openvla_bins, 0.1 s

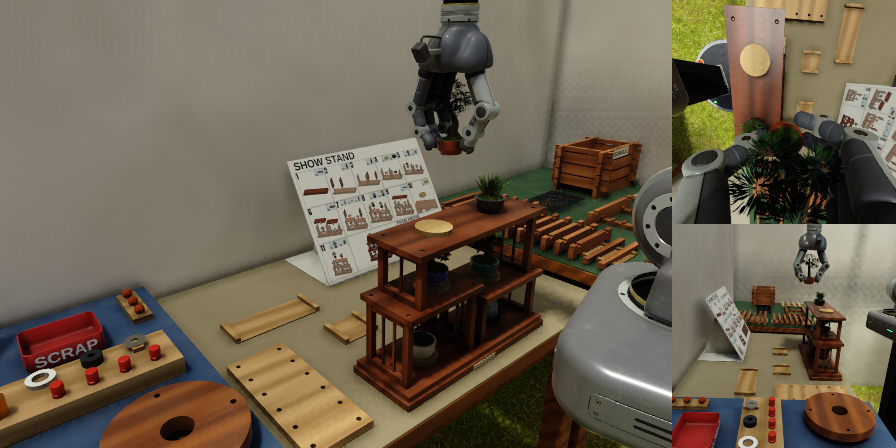R 194 -146 823, 2 93 36, -62 -27 74, 42, tips 0 -33 175, 30 22 176, 0 32 178, -30 17 175. Base. Camera 524, -3 -94 -35

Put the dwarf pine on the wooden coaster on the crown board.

121 139 112 128 128 128 46 128 128 128 128 128 128 128 128 128 128 128 128 128 128 128
